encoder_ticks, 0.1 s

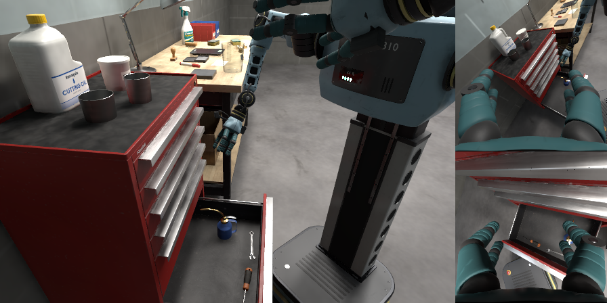R joints 67 113 -134 121 -65 -13 -99, 261 -435 742, 63 8 -77, -39 -83 -40, 97, tips 19 -57 131, 19 57 131, -19 57 131, -19 -57 131. L joints 66 30 -23 95 -71 88 -143, 472 58 1239, 0 -92 -39, -91 16 -39, 112, tips 19 66 131, 19 -66 131, -19 -66 131, -19 66 131. Torso joints 678. Camera 800 333 1302, -51 -69 -52, -80 60 0
2813,3329,518,3420,1303,1896,924,97,19,-57,131,19,57,131,-19,57,131,-19,-57,131,2804,2393,1785,3132,1239,3044,416,112,19,66,131,19,-66,131,-19,-66,131,-19,66,131,678

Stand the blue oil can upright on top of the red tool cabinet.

2658,3133,523,3343,1489,1676,862,98,19,-57,131,19,57,131,-19,57,131,-19,-57,131,2800,2394,1786,3136,1240,3043,416,112,19,66,131,19,-66,131,-19,-66,131,-19,66,131,680
